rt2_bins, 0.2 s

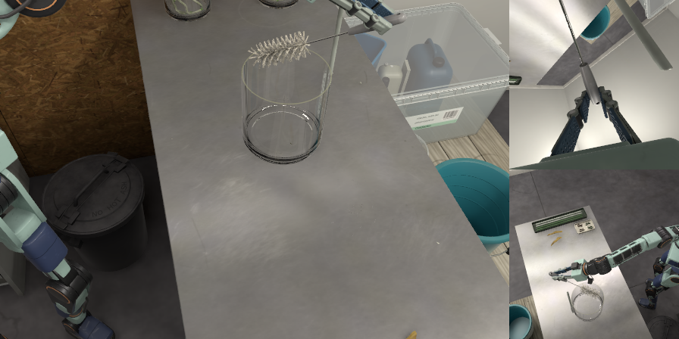R 643 630 402, 79 30 -54, -27 95 13, 23. Camera 847 -155 926, -32 54 -78, 86 51 1

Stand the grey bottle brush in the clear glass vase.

0 128 128 128 128 127 127 255
